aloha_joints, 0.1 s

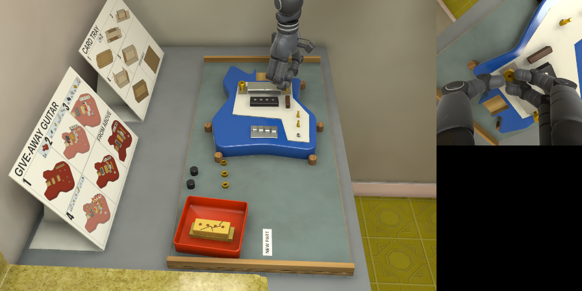R joints 121 51 -122 101 -79 17 65, 756 -417 83, -1 0 -100, 32 95 0, 7, tips 0 -19 159, 15 18 161, -15 4 157. Torso joints 548. Base. Camera 490 762 911, 29 -68 -67, -93 -35 -5
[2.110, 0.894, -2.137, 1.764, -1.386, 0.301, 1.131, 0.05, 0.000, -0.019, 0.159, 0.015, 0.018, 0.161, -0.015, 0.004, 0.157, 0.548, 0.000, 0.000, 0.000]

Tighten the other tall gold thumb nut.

[2.093, 0.905, -2.110, 1.761, -1.401, 0.293, 1.542, 0.00, 0.000, -0.012, 0.156, 0.015, 0.010, 0.158, -0.015, 0.004, 0.158, 0.546, 0.000, 0.000, 0.000]
